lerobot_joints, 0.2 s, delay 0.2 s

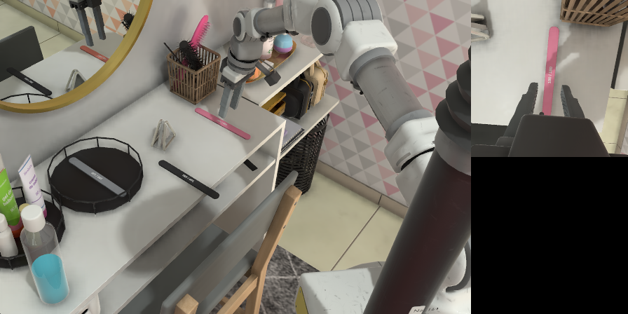R joints -11 70 5 56 1 46 -33, 677 183 59, 12 12 -98, 71 -71 0, 34. Torso joints 338. Camera -341 371 888, 71 -15 -69, -14 -99 7
{"j1.pos": -11.4, "j2.pos": 70.1, "j3.pos": 5.2, "j4.pos": 55.7, "j5.pos": 0.7, "j6.pos": 45.8, "j7.pos": -32.7, "grip.pos": 42, "t1.pos": 338.1}

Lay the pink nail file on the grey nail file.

{"j1.pos": -12.1, "j2.pos": 76.4, "j3.pos": 5.1, "j4.pos": 48.6, "j5.pos": 0.5, "j6.pos": 46.5, "j7.pos": -32.4, "grip.pos": 42, "t1.pos": 338.1}
